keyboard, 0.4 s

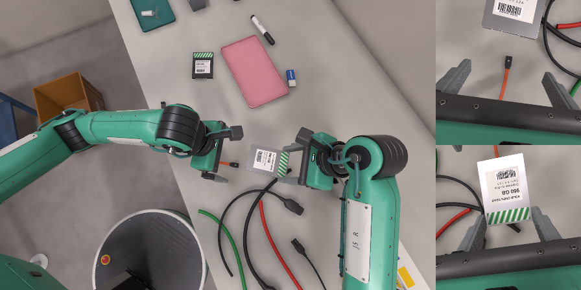R 145 559 108, -45 88 11, 23 0 97, 69. L 0 586 133, 44 89 -7, -19 2 -98, 110. Camera 666, -4 96 28, 100 4 0

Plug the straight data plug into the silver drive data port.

R> f1 s1 x10 L> d9 f9 s7 e1 j1
